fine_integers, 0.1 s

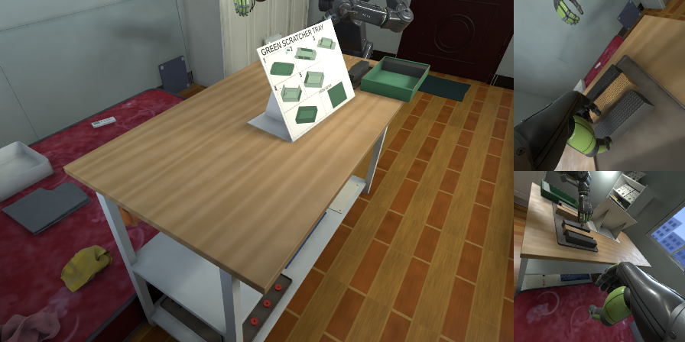R 378 -399 926, 10 13 -99, 69 70 16, 36, tips 15 21 124, 21 72 125, 4 72 125, -12 73 122, -27 74 109. L 532 40 850, 31 0 -95, 0 100 0, 29, tips 15 -16 124, 15 -77 126, 6 -43 74, -10 -40 66, -22 -39 60. Base. Camera 1966 592 1384, -67 -39 -63, -50 87 0
37772,-39858,92581,11648,28589,2481,3598,1456,2113,12407,2112,7231,12535,431,7191,12522,-1224,7267,12179,-2722,7442,10934,53166,3959,85022,-32,28300,-59,2897,1484,-1624,12427,1508,-7713,12570,638,-4328,7385,-957,-3996,6607,-2164,-3911,5978,0,0,0

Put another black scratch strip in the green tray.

37753,-39866,92583,11647,28589,2478,3605,1465,2022,12410,2116,7251,12532,398,7192,12502,-1226,7350,12179,-2740,7414,10934,52987,4035,83819,-881,28268,72,3127,1488,-1433,12427,1508,-7892,12569,639,-4330,7396,-958,-4009,6539,-2134,-3905,5933,-1,-6,0
